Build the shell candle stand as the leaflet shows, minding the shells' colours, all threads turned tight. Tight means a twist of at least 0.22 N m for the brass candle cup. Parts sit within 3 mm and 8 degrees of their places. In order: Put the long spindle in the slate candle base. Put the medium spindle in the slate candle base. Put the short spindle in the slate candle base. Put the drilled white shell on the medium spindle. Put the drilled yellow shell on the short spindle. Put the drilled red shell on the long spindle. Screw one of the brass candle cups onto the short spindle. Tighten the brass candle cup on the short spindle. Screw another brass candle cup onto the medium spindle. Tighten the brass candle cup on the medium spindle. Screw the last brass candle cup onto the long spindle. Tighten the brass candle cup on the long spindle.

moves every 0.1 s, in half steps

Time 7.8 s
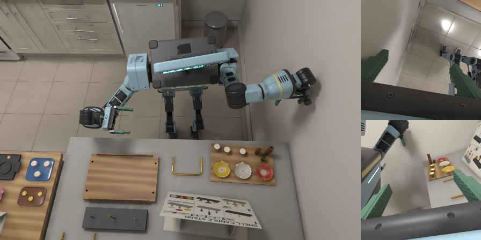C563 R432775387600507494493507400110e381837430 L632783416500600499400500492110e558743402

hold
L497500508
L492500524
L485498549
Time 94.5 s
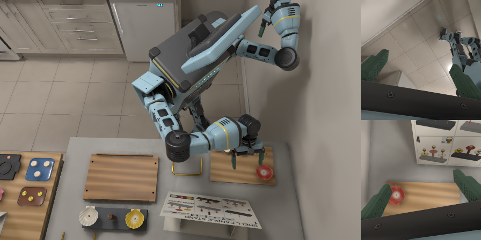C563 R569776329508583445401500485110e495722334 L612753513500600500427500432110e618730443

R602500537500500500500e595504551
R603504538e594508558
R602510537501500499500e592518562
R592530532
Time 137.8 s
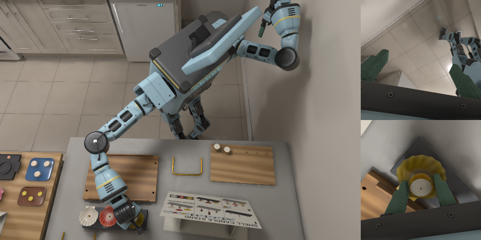C563 R437822278501600499450499413044e404750347 L612753513500600500427500432110e619730443

R499500501501388501500
R500500500500390500500
R500500500500390500500
R500500500500392500500
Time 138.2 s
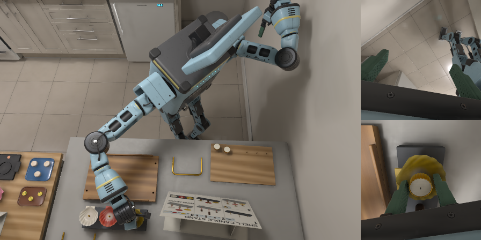C563 R437822278501600499530499404044e404750347 L612753513500600500427500432110e619730443

R500500500500390500500
R500500500500390500500
R500500500500390500500
R500500500500392500500
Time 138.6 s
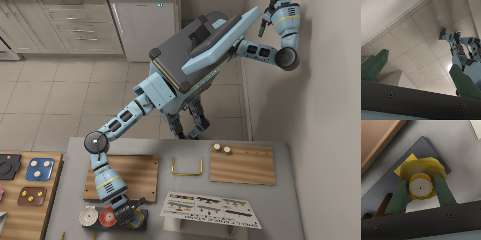C563 R437822278501600499589499455044e404750347 L612753513500600500427500432110e619730443

R500500500501390501500
R500500500501398501500
R500500500500436500500
R500500500500476500500
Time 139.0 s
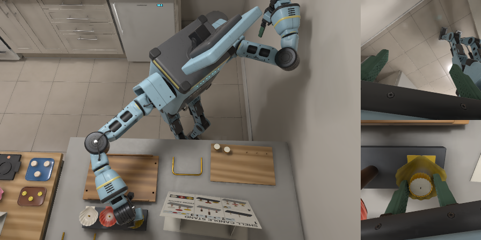C563 R437822278500600500598500521044e405750347 L612753513500600500427500432110e619730443

R500500500500496500500
R500500500500500500486
hold
hold
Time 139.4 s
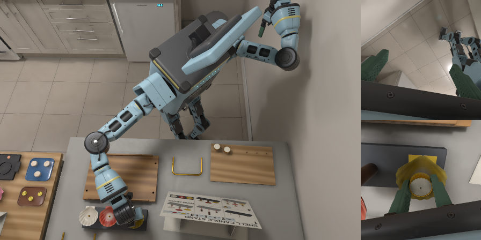C563 R437822278500600500597500523035e405750347 L612753513500600500427500432110e619730443

hold
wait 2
R500500500500546500490
R500502500500590500500
R500502500500608500500
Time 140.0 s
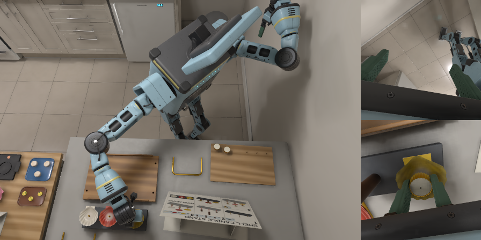C563 R437822278500600500600500491035e405750347 L612753513500600500427500432110e619730443

R500500500500608500500
R500500500500610500500
R500502500500610500500
R500500500500610500500
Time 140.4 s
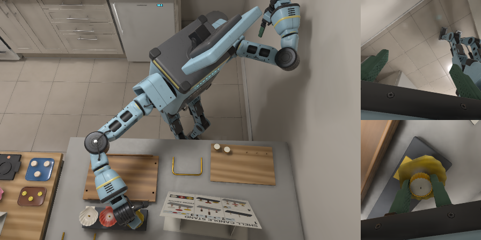C563 R437822278501600500570500429035e405750347 L612753513500600500427500432110e619730443

R500500500500610500500
R500500500500610500500
R500500500500610500500
R501500499500610500500e499508501 Le499500499
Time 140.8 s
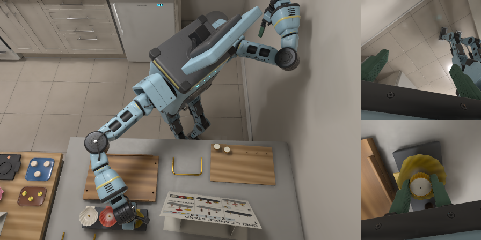C563 R437822278501600500487500401035e405749347 L612753513500600500427500432110e619730443

R501500499500610500500
R501500499500616500500
R500500500500614500500
R500500500500610500500
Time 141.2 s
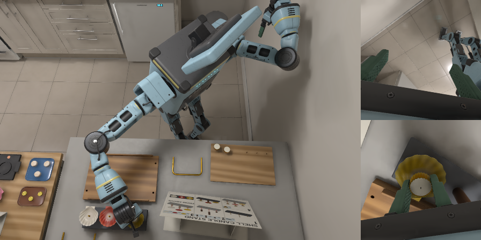C563 R437822278501600499418500442035e404750347 L612753513500600500427500432110e618730443

R500500500500608500500
R501500499500610500500
R501500499500610500500
R501500499500610500500
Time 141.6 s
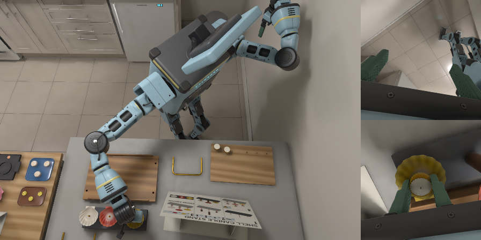C563 R437822278500600499402501519035e404750347 L612753513500600500427500432110e618730443

R500500500500608500500
R500500500500610500500
R500500500500610500500
R500500500500610500500
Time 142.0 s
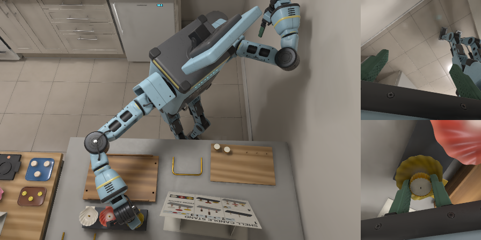C563 R437822278500600499438501578035e404750347 L612753513500600500427500432110e618730443

R500500500500610500500
R500500500500610500500
R500500500500608500500
R500500500500610500500
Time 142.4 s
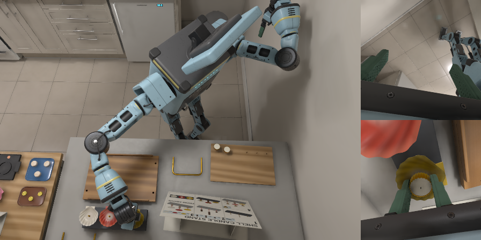C563 R437822278500600500523500597035e405750347 L612753513500600500427500432110e618730443

R500500500500604500510
R500500500500564500509
R500500500500524500500
hold
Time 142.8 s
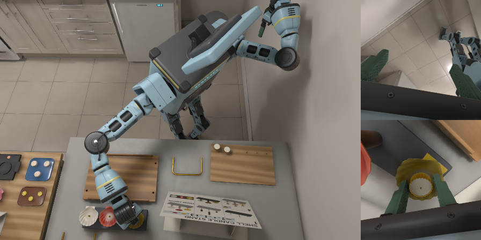C563 R437822278500600500567500574044e405750347 L612753513500600500427500432110e618730443

R500502500500492500500
R500502500500454500500
R500500500500414500500
R500498500500394500500
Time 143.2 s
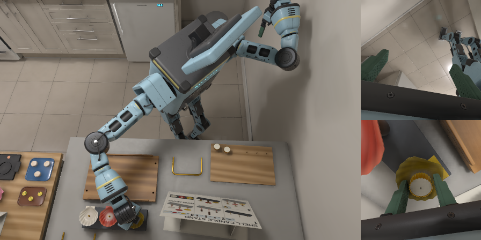C563 R437823278500600500540500592044e405750346 L612753513500600500427500432110e618730443

R500500500500392500500
R500500500500390500500
R500500500500390500500
R500500500500390500500e499508501 Le500500500
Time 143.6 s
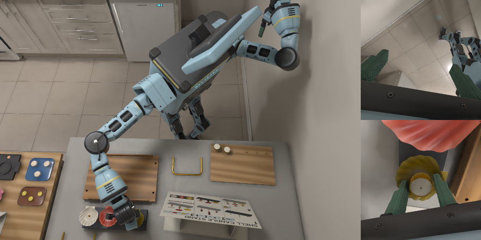C563 R437822278500600500461501592044e405749347 L612753513500600500427500432110e618730443

R500500500500390500500
R501498499500384500500
R500500500500388500500
R500500500500390500500
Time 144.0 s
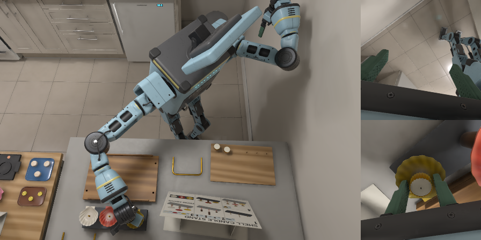C563 R437822278500600500407500536044e405750347 L612753513500600500427500432110e618730443

R500500500500390500500
R500502500500390500500
R500500500500390500500
R500500500500390500500
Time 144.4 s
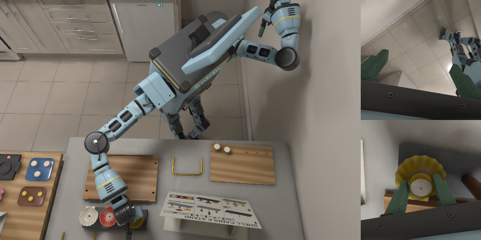C563 R437822278500600499410500457044e405750347 L612753513500600500427500432110e618730443

R500500500500390500500
R500500500500390500500
R500500500500390500500
R500500500500392500500
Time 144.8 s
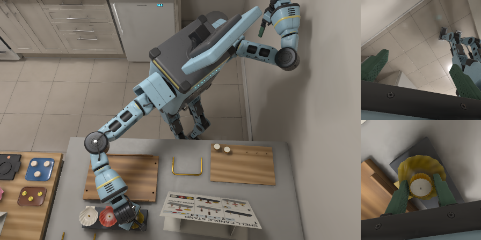C563 R437822278500600499470499405044e405750347 L612753513500600500427500432110e618730443

R500500500500392500500
R500500500500390500500
R500500500500390500500
R500500500500390500500
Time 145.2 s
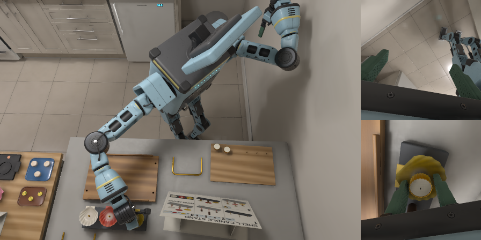C563 R437823278501600499538499408044e405750347 L612753513500600500427500432110e618730443

R500500500500390500500
R500500500500390500500
R500500500501388501500
R500500500501390501500
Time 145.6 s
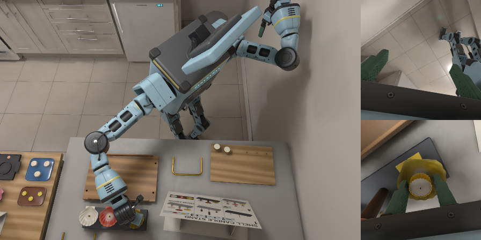C563 R437822278500600500597499474044e405750347 L612753513500600500427500432110e618730443

R500500500500398500500
R500500500500436500500
R500500500500476500500
hold
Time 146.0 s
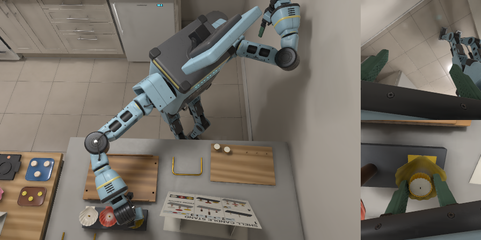C563 R437822278500600500597500523044e405750346 L612753513500600500427500432110e618730443

R500500500500500500486
hold
hold
hold
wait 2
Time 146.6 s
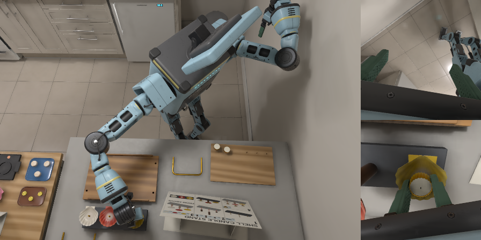C563 R437822278500600500597500523035e405750346 L612753513500600500427500432110e618730443

R500500500500546500500
R500500500500592500500
R500500500500610500500
R501500501500610500500
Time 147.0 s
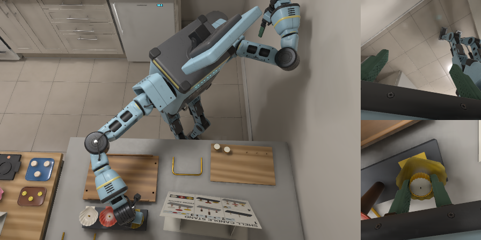C563 R437823278500600500596500471035e405750346 L612753513500600500427500432110e618730443

R501500501500612500500
R501500501500614500500
R501500501500612500500
R501500501500612500500
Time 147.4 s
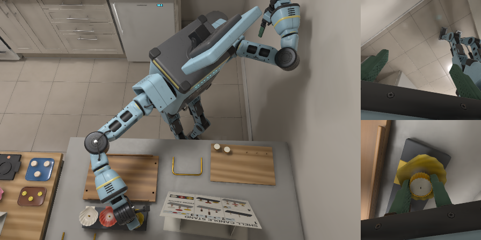C563 R437823278500600500543500410035e405749346 L612753513500600500427500432110e618730443

R501500499500610500500
R501500499500612500500
R501500499500612500500
R501500499500610500500
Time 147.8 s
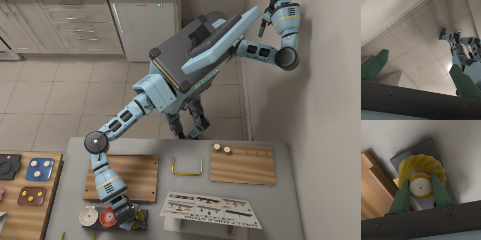C563 R437823278501600500463500407035e405749346 L612753513500600500427500432110e618730443

R501500499500612500500
R501500499499612501500
R501500499499612501500
R501500499500612500500
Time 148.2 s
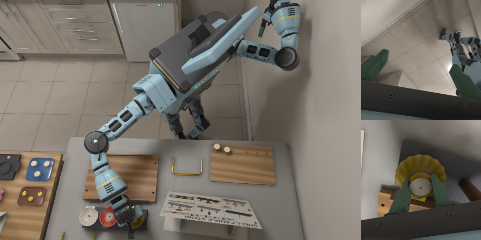C563 R437823279501600500407500464035e405749346 L612753513500600500427500432110e618730443

R501500499499612501500
R500500497499612501500
R500500497500614500500
R500500500500614500500
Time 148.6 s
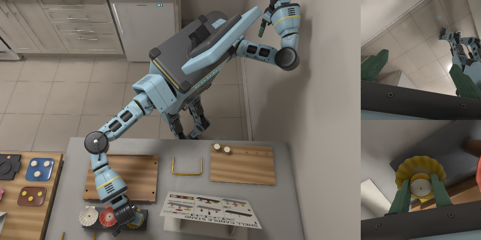C563 R437823278500600499410500543035e405749346 L612753513500600500427500432110e618730443

R501500501500614500500
R501500501500608500500
R500500500500570500500
R500500500500528500500
